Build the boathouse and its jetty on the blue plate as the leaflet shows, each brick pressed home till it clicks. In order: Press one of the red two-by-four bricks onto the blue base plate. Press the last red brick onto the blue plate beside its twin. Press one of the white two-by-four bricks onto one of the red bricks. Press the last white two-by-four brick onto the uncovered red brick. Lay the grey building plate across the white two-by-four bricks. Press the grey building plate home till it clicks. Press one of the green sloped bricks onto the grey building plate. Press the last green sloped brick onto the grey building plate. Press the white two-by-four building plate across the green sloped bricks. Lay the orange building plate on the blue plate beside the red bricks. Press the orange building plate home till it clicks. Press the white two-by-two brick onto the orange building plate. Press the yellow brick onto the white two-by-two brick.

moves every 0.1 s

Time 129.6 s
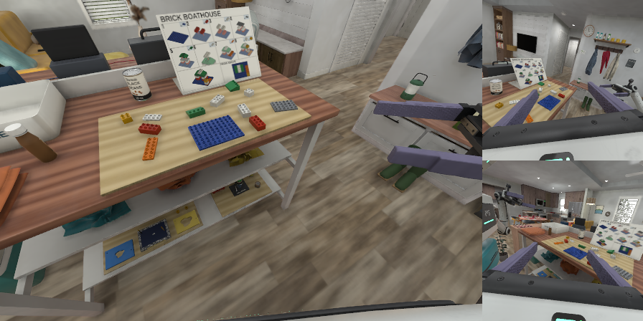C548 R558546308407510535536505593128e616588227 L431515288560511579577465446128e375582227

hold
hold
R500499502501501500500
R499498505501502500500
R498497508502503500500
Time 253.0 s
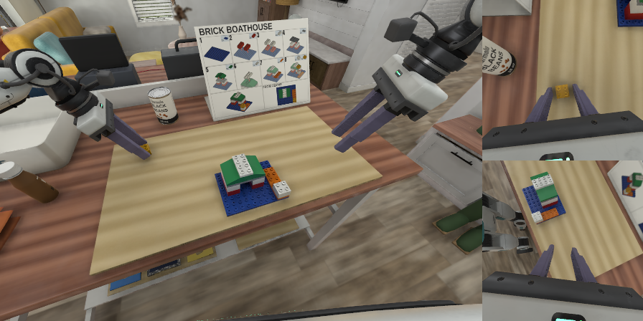C548 R557572327465593508524500597044e625538268 L427596347532593516545500411052e376540267

hold
L500500500500500500460
L500500500500500500460
L500500500500500500460
L500500500500500500461
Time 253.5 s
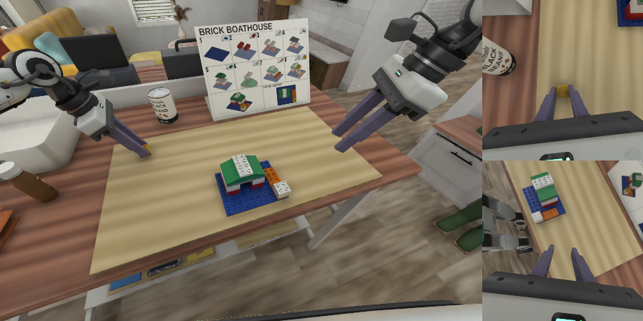C548 R557572327465593508524500597044e625538268 L427596347532593516545500411031e376540267

hold
hold
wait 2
L500492500
L502483499
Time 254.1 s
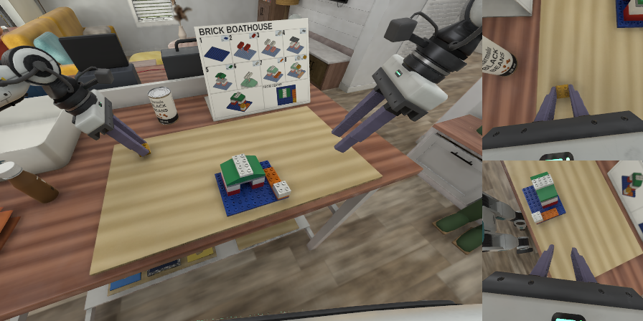C548 R557572327465593508524500597044e625538268 L427594346532593516545500411030e376540267

L511474496
L523471492500501500500
Re500501500 L535476488500502500500e505488506
L544484484500502500500
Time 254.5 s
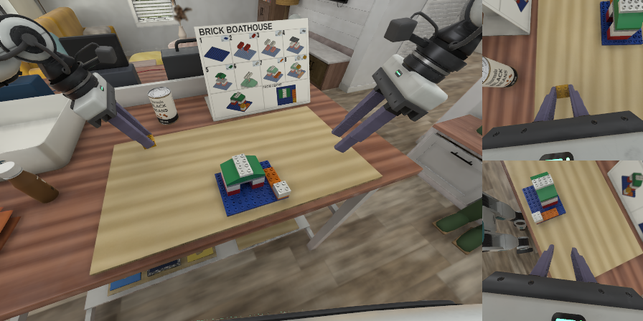C548 R557572327465593508524500597044e625538268 L436584343532593516544500410030e377536269

L548488482500503500500
L549488482499503499500
L549488482499502499500
L548488482500502499500
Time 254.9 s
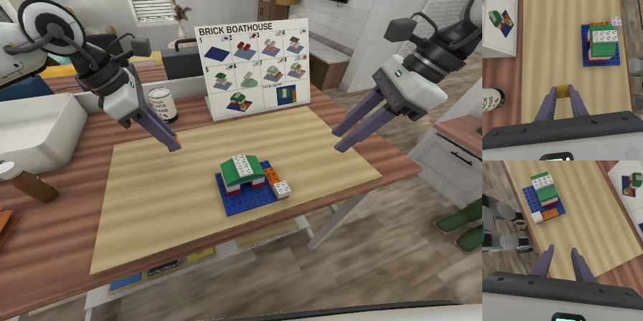C548 R557572327465593508524500597044e625538268 L459578334532594514540500408030e382533275

L548489482500503500500
L549491482
L549492482500502500500e524489519
L549492482500503499500e526487518
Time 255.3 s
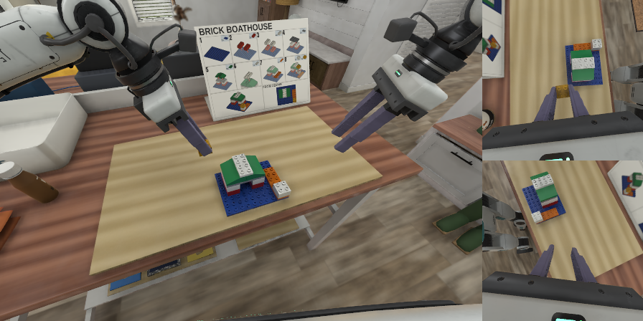C548 R557572327465593508524500597044e625538268 L481574326532594513537500407030e392529283

Re501496499 L548492482500503499500e528490518
L549493481
L549494482500502500500
L549495482500503500500
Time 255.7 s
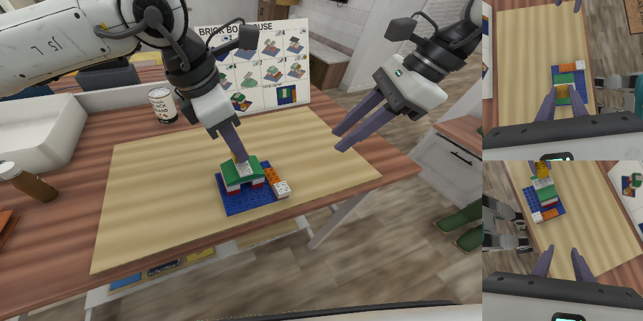C548 R557572327465593509524500597044e625537268 L502571317533594512534500406030e406525291

L549496482500503499500
L548498482500502499500
L541507485
L532517488500501499500
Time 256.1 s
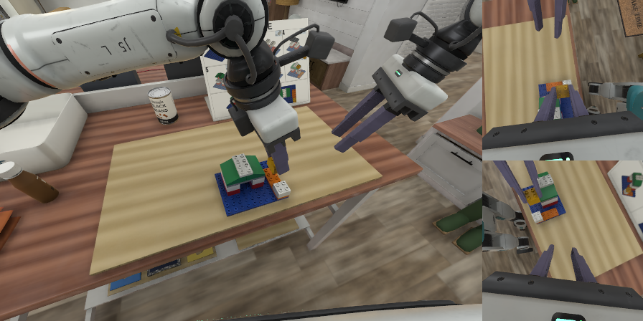C548 R557572327465593508524500597044e625537268 L521573310533594511531500405030e423522296

L520526493500501499500
L510530496
L503526499
L500519499
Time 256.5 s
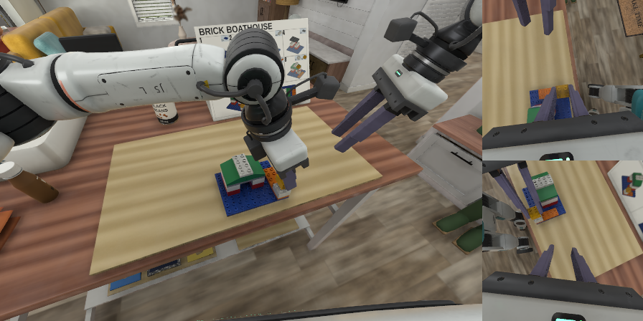C548 R557572327465593508524500597044e625537268 L525583308534594510530500405030e428527297

L500510500
hold
hold
hold
L499501501500501500500
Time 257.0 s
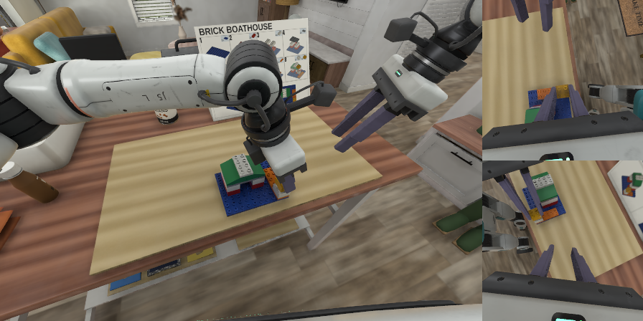C548 R557572327465593508524500597044e625537268 L525586308534594510530500405030e428529298

L499503501
L499505501
L500505500
hold
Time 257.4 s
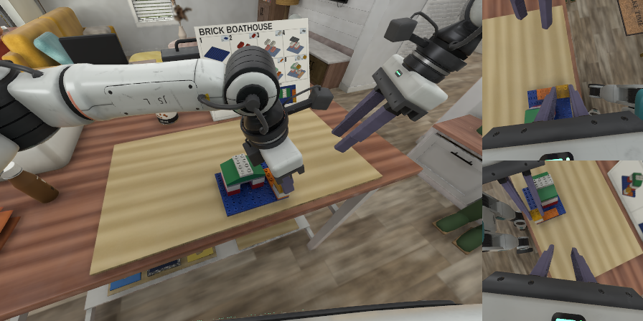C548 R557572327465593508524500597044e625537268 L525587308534593510530500405030e427530298

hold
hold
L500505500
L500508500500501501500
L500510500
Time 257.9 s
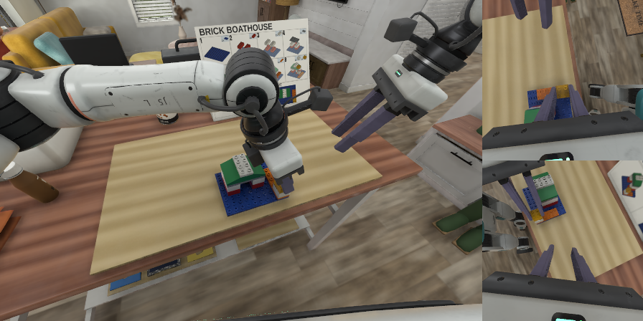C548 R557572327465593509524500597044e625537268 L525588309534593510530500405030e427530298

L500512500499500501500
L500511500
L500512500
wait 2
L500508500
L500503500499500501514
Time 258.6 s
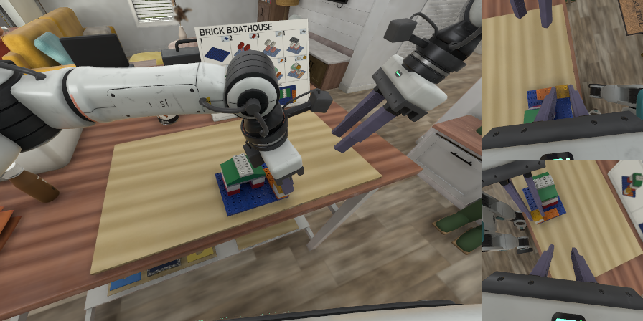C548 R557572327465593509524500597044e625537268 L525588309534593511530500404030e427530298

L500501500
L500501499500500500500
L500500500
hold
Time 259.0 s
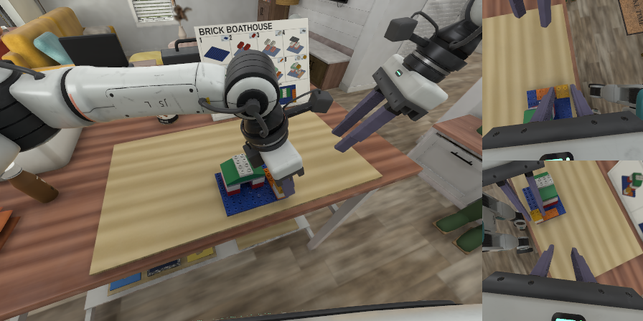C548 R557572327465593508524500597044e625537268 L525588308534594511530500405044e427530298

L500500500
hold
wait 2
L500492500
L498483500
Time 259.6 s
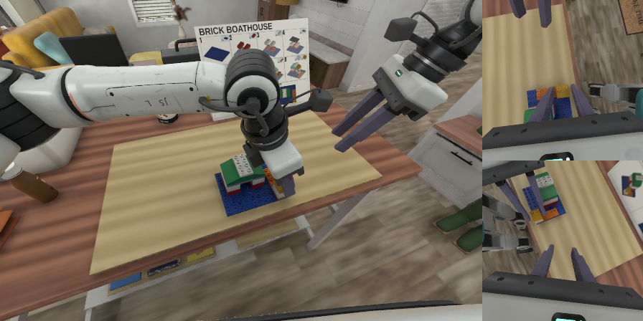C548 R557572327465593508524500597044e625537268 L525587308534594510530500405044e427530298

L491473501500499500500
L480469503500497500500
L467474505500495500500
L455484506500494500500
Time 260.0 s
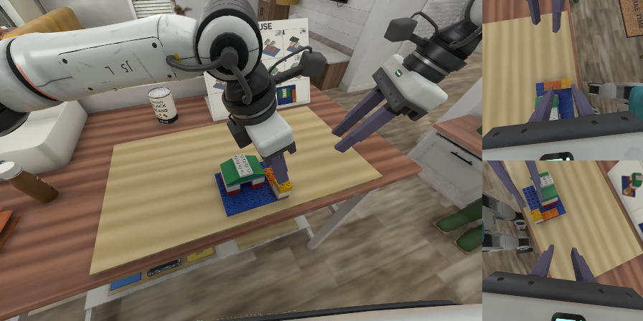C548 R557572327465593508524500597044e625537268 L516575310533594512534500406044e420524296

L449490506500493500500
L448492506500492500500e457497481
L449493506499492501500e459498479
R500500500 L449494507499492501500e462499477
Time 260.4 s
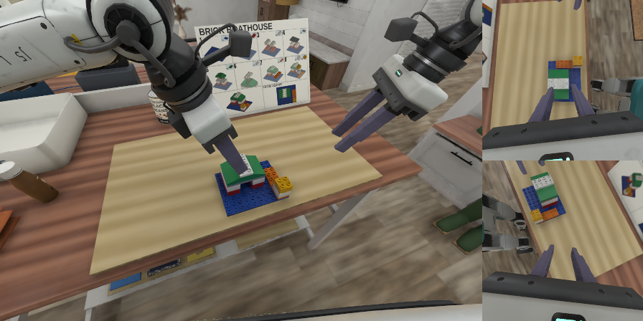C548 R557572327465593508524500597044e625537268 L494571313532593516544500410044e400524288

L449495507499492501500
L448496507500492501500
L448497507500492501500
L448498506500493500500
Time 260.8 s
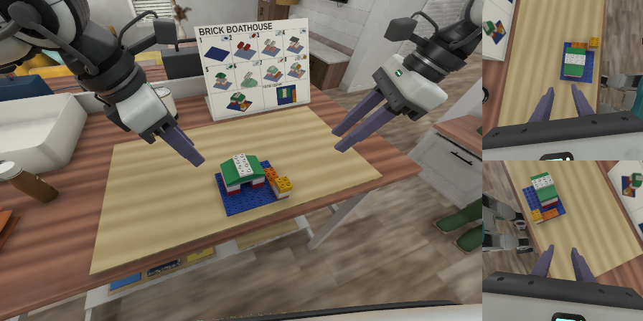C548 R557572327465593508524500597044e625537268 L471569316529594519555500416044e384525276

L448500507500493500500
L448501507499492501500
L452500506499492501500
L458500505500494501500
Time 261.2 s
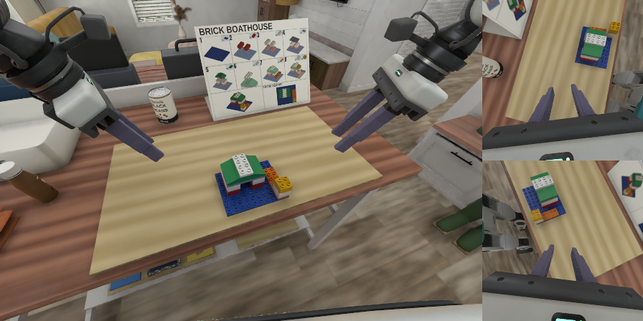C548 R557572327465593508524500597044e625537268 L449569319527594522564499423044e373529263

L469500504500495501500
L480500503
L490500502500498500500
hold
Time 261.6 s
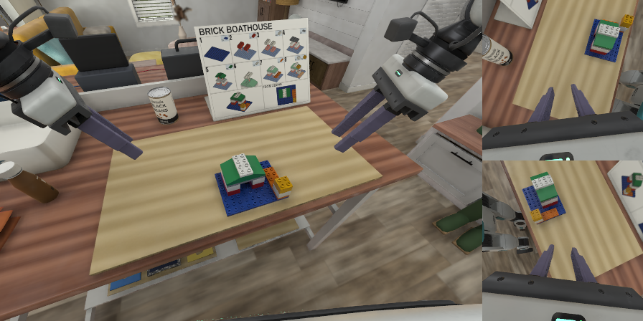C548 R557572327465593508524500597044e625537268 L439569321526594523568499427044e369530257

hold
hold
hold
hold
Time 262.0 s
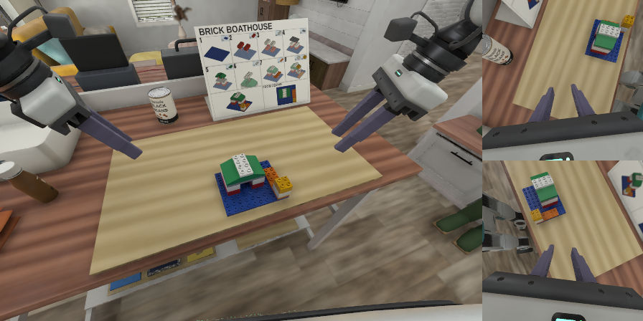C548 R557572327465593508524500597044e625537268 L439569321526594524568500427044e369530257

hold
hold
hold
hold
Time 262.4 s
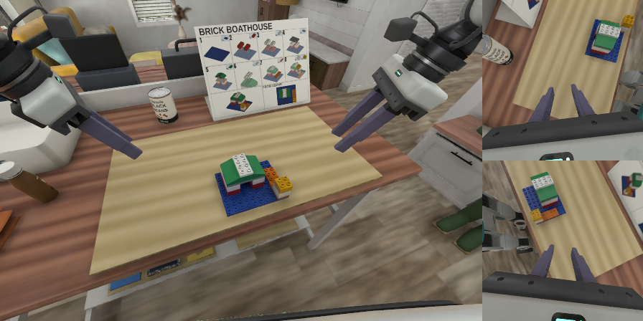C548 R557572327465593508524500597044e625537268 L439569321526594524568500427044e369530257

done
